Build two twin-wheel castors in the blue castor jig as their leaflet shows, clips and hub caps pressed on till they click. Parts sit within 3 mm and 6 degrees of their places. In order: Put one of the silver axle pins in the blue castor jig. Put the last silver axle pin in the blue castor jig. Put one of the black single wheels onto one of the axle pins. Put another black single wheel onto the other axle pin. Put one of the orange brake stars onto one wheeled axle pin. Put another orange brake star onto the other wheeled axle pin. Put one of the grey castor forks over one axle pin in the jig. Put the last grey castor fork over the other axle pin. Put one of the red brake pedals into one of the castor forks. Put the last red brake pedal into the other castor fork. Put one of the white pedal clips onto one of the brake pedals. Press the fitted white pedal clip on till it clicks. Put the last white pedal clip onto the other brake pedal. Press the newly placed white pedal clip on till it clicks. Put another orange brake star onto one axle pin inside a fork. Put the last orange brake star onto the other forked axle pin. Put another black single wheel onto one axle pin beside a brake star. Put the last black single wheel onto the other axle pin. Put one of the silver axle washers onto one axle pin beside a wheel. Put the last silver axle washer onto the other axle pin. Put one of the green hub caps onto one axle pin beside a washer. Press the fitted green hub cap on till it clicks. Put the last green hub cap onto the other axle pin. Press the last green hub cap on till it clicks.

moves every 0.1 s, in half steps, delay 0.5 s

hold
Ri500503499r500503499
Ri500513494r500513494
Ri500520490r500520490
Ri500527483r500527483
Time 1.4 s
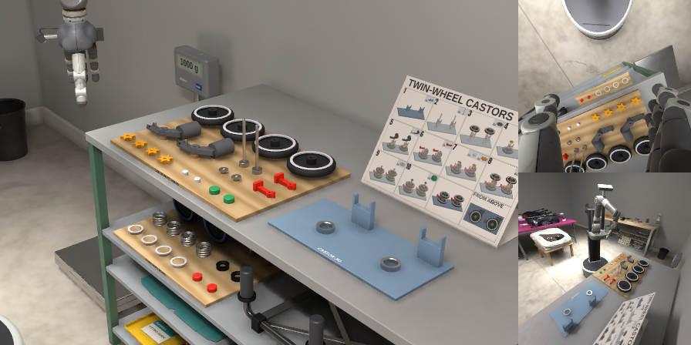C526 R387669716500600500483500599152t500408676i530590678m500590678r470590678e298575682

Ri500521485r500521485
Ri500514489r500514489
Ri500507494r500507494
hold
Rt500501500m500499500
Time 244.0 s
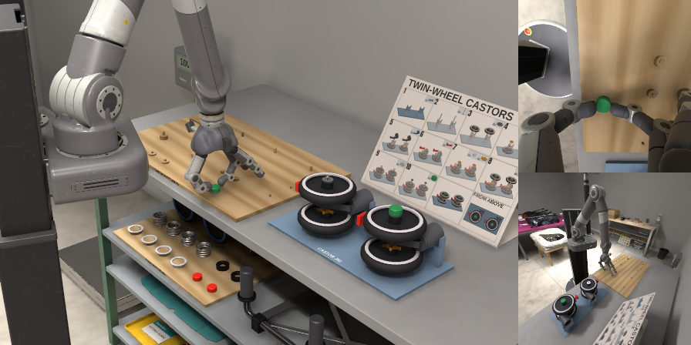C526 R474720673502600501578498563020t500475658i530619662m500519660r470620661e445557656

R581458447
R581462447
R581464445i500500499
R581466445
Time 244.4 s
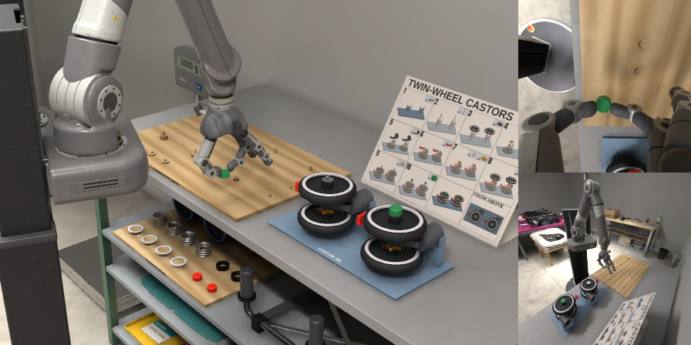C526 R482706667502600502578497563020t500476658i530612667m500519660r470613666e439550645

R583466446i500499500
R583464448
R581464447
R581466447e532512498
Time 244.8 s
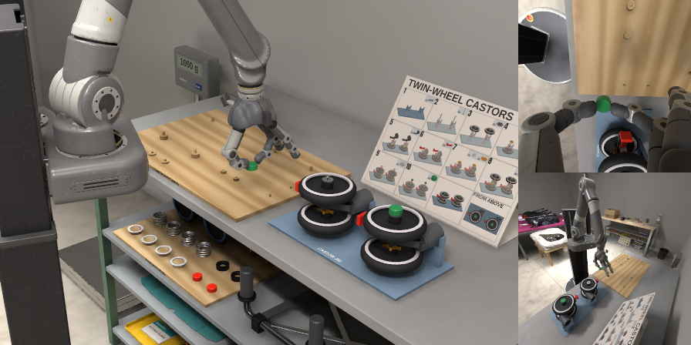C526 R500696656502600502578497563020t500476658i530611668m500519660r470611668e442548637

R581470447
R576480450
R561496459
R540512474
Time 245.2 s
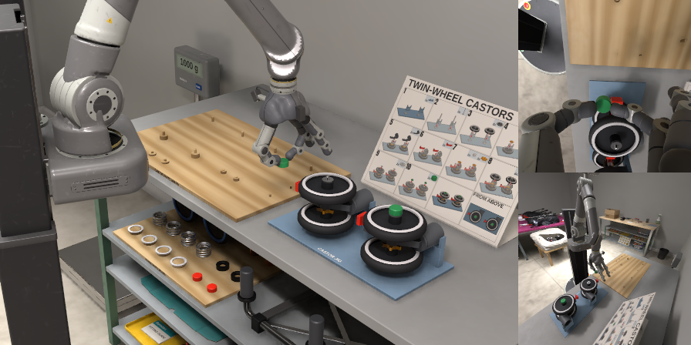C526 R518688644502600502578498563020t500476658i530610668m500519660r470611668e447549634

R520516489
R505510497
hold
hold
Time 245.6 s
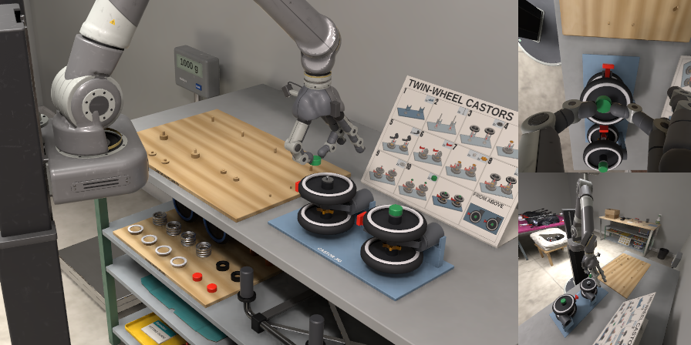C526 R535682632502600501578498563020t500476658i530610668m500519660r470611668e456552633

hold
R500510500498500499500
R498520499
R498524501
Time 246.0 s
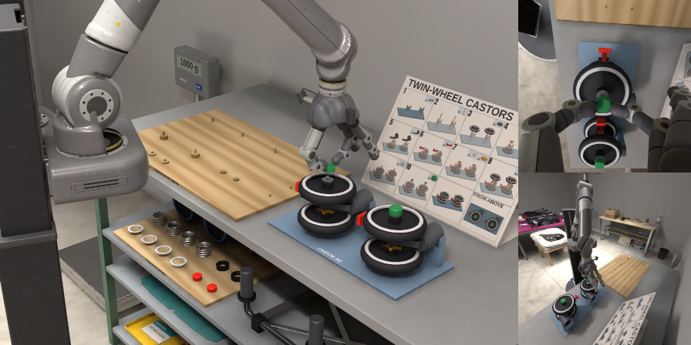C526 R541684629502600501578498563020t500476658i530610668m500519660r470611668e461555633

R498520499
R500512500
R500504500
hold
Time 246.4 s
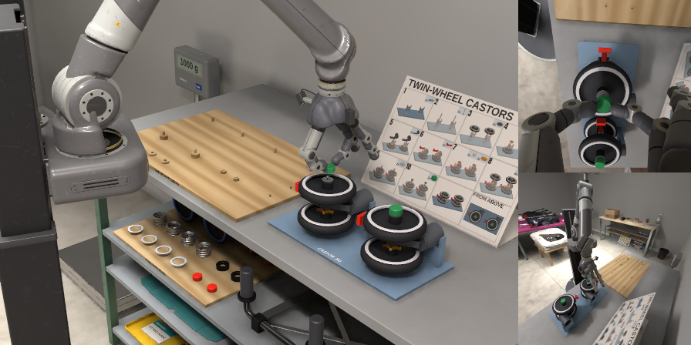C526 R540684629502600501578498563020t500476658i530610668m500519660r470611668e461555633

hold
R500498500t500502499m500498499
Rt500501500m500499500
R500496500t500499500m500501500
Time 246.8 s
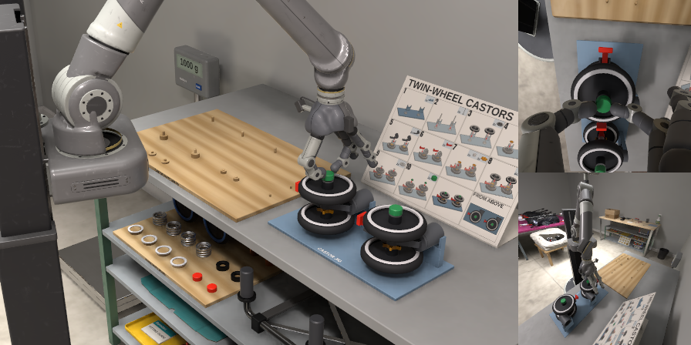C526 R540689629502600500578498563020t500476658i530610668m500519660r470611668e463556634

R500494500t500497500m500502500
R500492500t500496500m500504500
R500492500t500498500i500507496m500505500r500506496
Ri500510493r500510493
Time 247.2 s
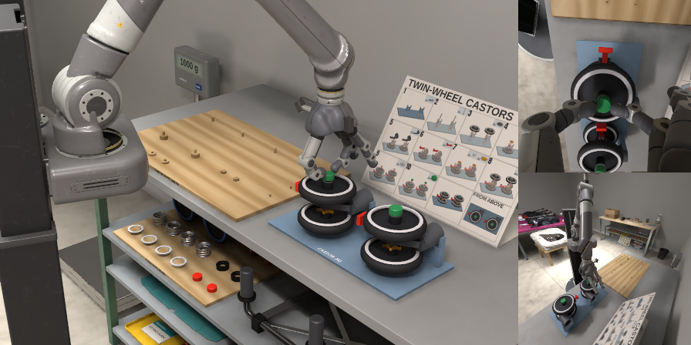C526 R540689629502600501578498563020t500476658i530610668m500519660r470611668e463556634

Ri500510492r500510492
Rt500501500i500507494r500507494
Ri500505495r500505496
Rt500505500i500504497m500495500r500504497
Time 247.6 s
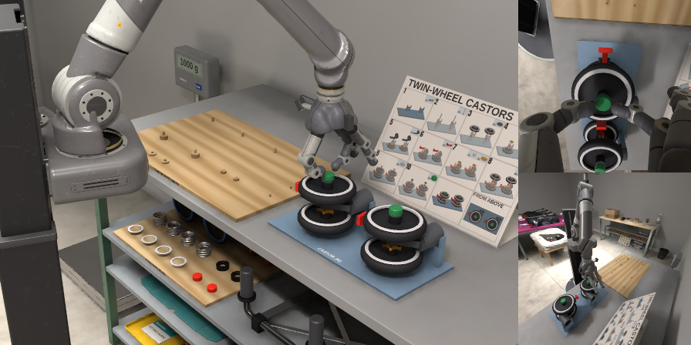C526 R540688629502600501578498563024t500473658i530610668m500521660r470611668e462556633

Rt500505500
Rt500505500m500495500
Rm500495500
Rt500503500m500495500
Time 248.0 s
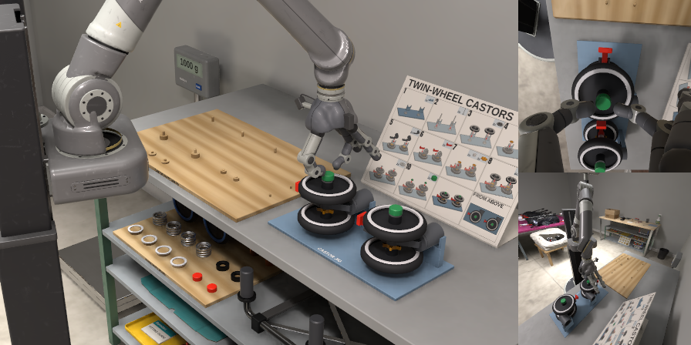C526 R540687629502600501578498563028t500473658i530621660m500524660r470621660e462556633

Rt500503500m500495500
Rt500504500m500495500
Rt500504500m500495500
Rt500504500m500495500
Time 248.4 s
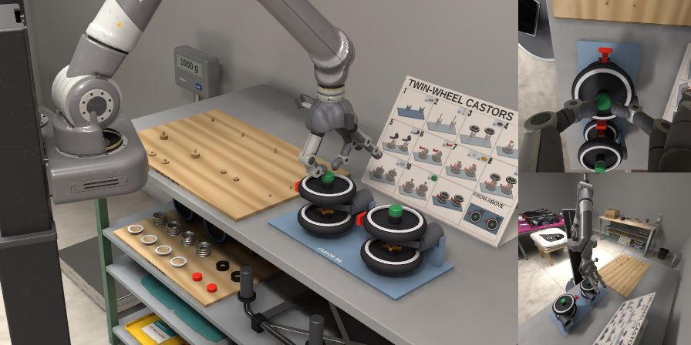C526 R540687629502600501578498563019t500477658i530625656m500520660r470625657e462556633

Rt500505499m500495499
Rt500505499m500495499
Rt500505499m500497500
R500502500t500504499
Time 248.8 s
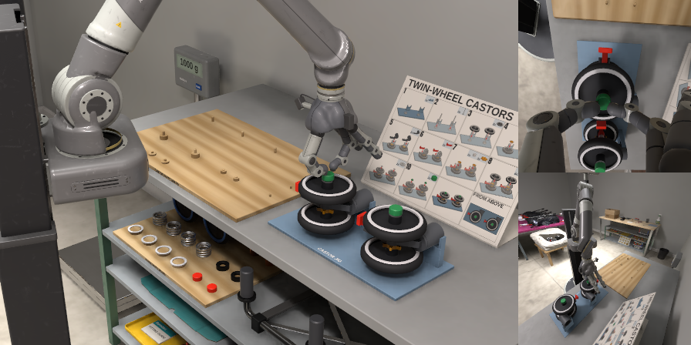C526 R540687629502600501578498563010t500481659i530625657m500514660r470625657e462556633

R500510500t500505500
R501520498t500501499i500498501m500496498r500498502
R501524498t500501499i500496504r500495504
R500530500t500509494i500495504m500483490r500495504
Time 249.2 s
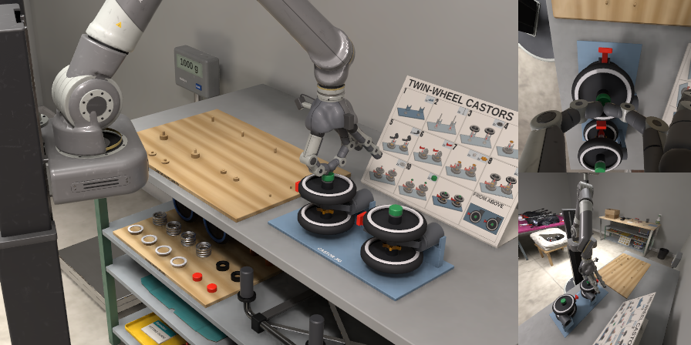C526 R540687629502600501578498563000t500486658i530625657m500508660r470625657e462556633

R499534502t500517489i500492506m500472480r500494505
R499536502t500521487i500492506m500466474r500492506
Rt500520489i500492506m500467476r500492506
Ri500492505m500467477r500492506
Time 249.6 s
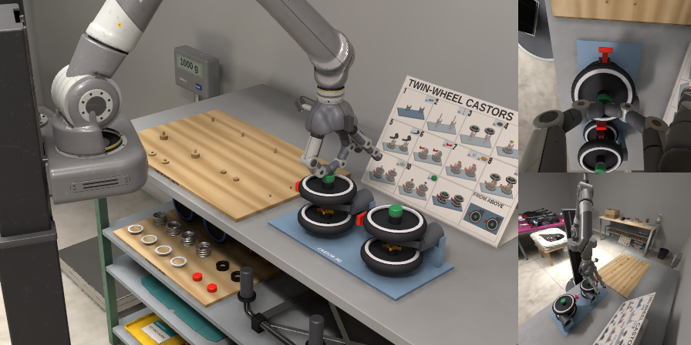C526 R540688628503600501578498563000t500488657i530623658m500508659r470624658e463556634

R498520501i500492505r500492505
R498508501i500492505r500492505
R500506500i500492505r500492505
Ri500492505r500492504
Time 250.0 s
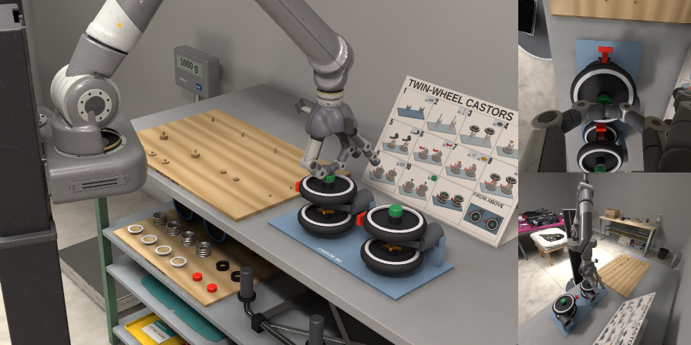C526 R540690629503600501578497563000t500490653i530615665m500506656r470615665e464557634

Ri500492504m500468475
Rr500496502
R500506500t500519488r500497501
R498498499t500511493i500507497m500479484r500505497
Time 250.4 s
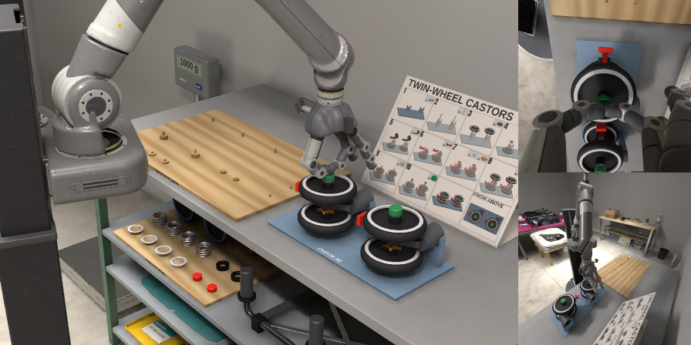C526 R540689629503600501578498563000t500490654i530605671m500506657r470606671e463556633

R498490499t500495501i500519489m500501497r500516490
R499488502t500483503i500523485m500519502r500523485
Rt500482503i500519486m500520502r500519487
R500498500t500486503i500512490m500517503r500513490
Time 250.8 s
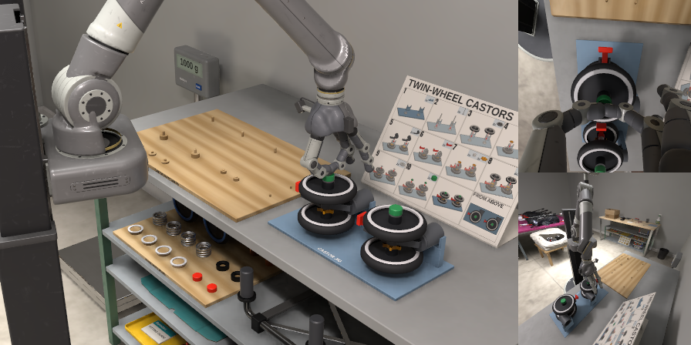C526 R540689629503600501578498563000t500490655i530597675m500506657r470599675e463556633

R501498498t500493501i500506495r500506495
R501500498
R500504500
R500508500
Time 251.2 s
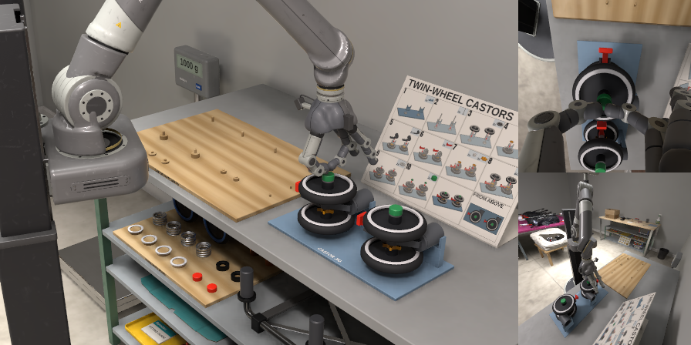C526 R540687629502600501578498563010t500481656i530616664m500515658r470616664e462556633

R500508500
R500508500
R500508500
R500506500
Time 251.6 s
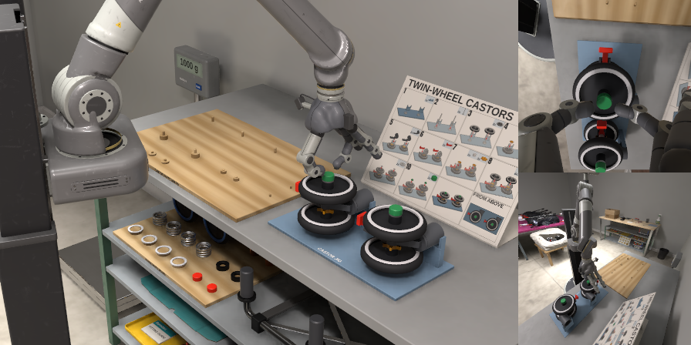C526 R540687629502600501578498563032t500471658i530625657m500526660r470624657e462556633

hold
hold
Rt500506500m500496500
Rt500507500m500495500
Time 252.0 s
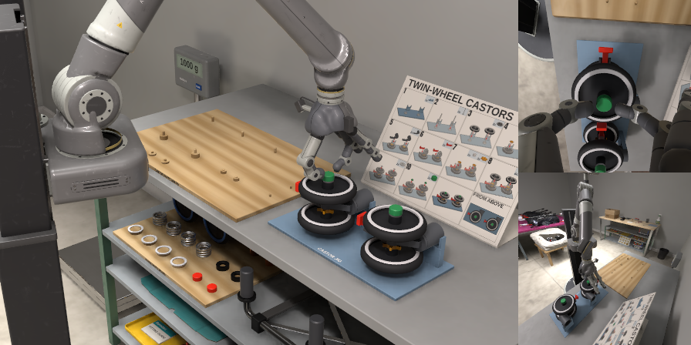C526 R540689629502600500578498563032t500471658i530625657m500527660r470625657e463556633

hold
Rm500495500
Rt500497500m500495500
Rt500497500m500495500
Rt500500499i500499501m500499499r500499501
